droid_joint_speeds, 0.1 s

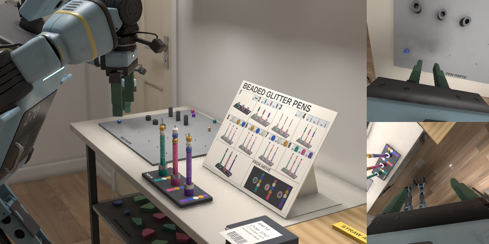R joints 142 57 -85 110 -67 109 -123, 424 -288 1134, 0 0 -100, 0 -100 0, 110. L joints 121 117 -101 129 84 -85 47, 244 524 889, 1 0 -100, 58 -82 1, 29. Torso joints 407. Base. Camera 688 -1443 1454, -11 95 -30, 99 11 0

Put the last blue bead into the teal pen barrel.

[0.10, -0.02, 0.05, -0.05, 0.05, 0.08, 0.01, 0.00, -0.02, 0.37, 0.01, -0.38, 0.02, 0.11, -0.74, 0.74, -0.033, 0.000, 0.000, 0.00]
